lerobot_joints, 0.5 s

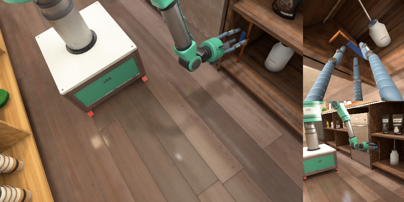R joints -33 111 7 46 120 69 14, 583 652 333, 1 97 -22, 100 -1 0, 56. Torso joints 98. Camera 1023 31 1113, -47 10 -88, 53 83 -18
{"j1.pos": -33.5, "j2.pos": 111.0, "j3.pos": 7.2, "j4.pos": 46.1, "j5.pos": 119.7, "j6.pos": 68.8, "j7.pos": 14.2, "grip.pos": 43, "t1.pos": 98.3}

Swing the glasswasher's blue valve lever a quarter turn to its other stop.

{"j1.pos": -35.2, "j2.pos": 113.4, "j3.pos": 5.8, "j4.pos": 42.6, "j5.pos": 121.4, "j6.pos": 66.9, "j7.pos": 15.8, "grip.pos": 12, "t1.pos": 98.4}
